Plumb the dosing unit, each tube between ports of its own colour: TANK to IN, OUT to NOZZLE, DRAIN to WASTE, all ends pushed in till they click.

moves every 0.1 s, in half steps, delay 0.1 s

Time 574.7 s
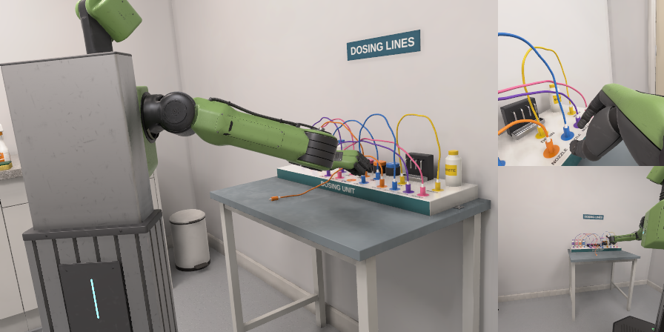C512 R582577573567566534569462438011t515528624i515565625m507543574r490541566e537542500

R492496500487492496500
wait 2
R500500500500500500500
hold
R500494500e500494500
R500482500e500482500
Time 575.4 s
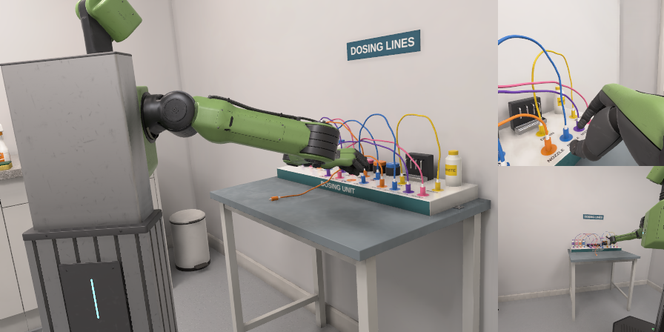C512 R581576573566567533571458444011t515528624i515565625m507543574r490541566e538540500

R500468500e500468500
R499454499e500458500
R499446499e501452501
R500442500e501450501
R501446499e501452501
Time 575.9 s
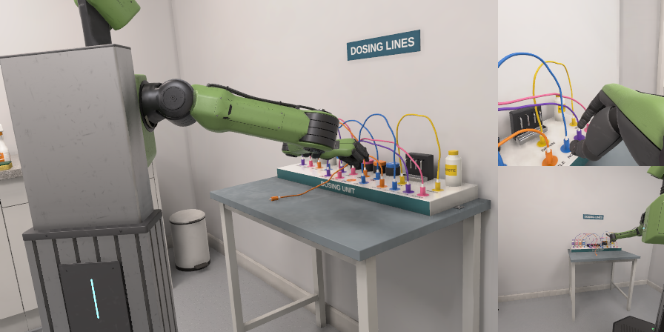C512 R581566573567567533571458443011t515528624i515565625m507543574r490541566e538529500

R500448497e500452500
R500452497e500454500
R500450497e500452500
R500454497e500454500
R499454499e500454500
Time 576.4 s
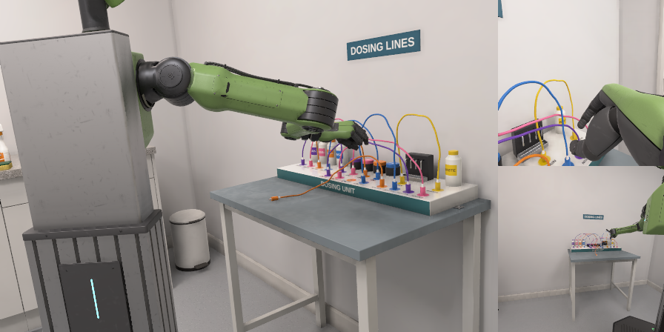C512 R581553573567567533570457443011t515528624i515565625m507543574r490541566e538517500

R499452499e500454500
R500450500e500454500
R501450499e500454500
R501456499e500454500
R500468497e500460497
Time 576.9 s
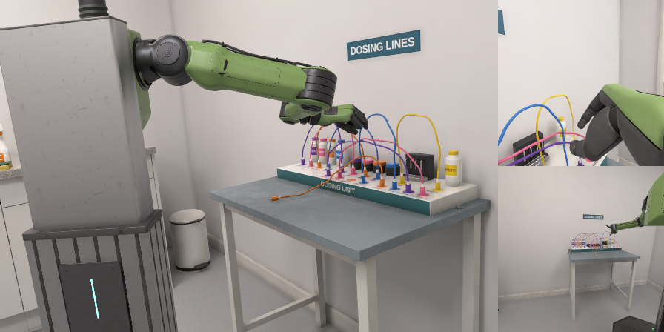C512 R581541573567567533570457443011t515528624i515565625m507543574r490541566e538504500

R499482499e499476499
hold
hold
hold
B506500506
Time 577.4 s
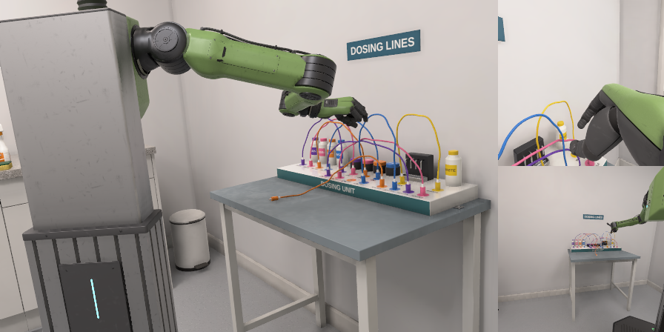C512 R581538573566567533571458444011t515528624i515565625m507543574r490541566e538501500

B518500516
B533501530
R498502513 B546502542
B556503551
B562503555
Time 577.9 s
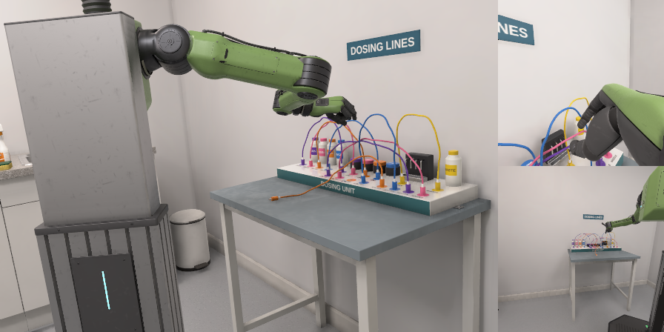C512 R574538602563567540576458450011t515528624i515565625m507543574r490541566e537501531

R497496500500500500500 B565503557
R497496500 B564503557
B559503554
B550502546
R500498496 B539502535
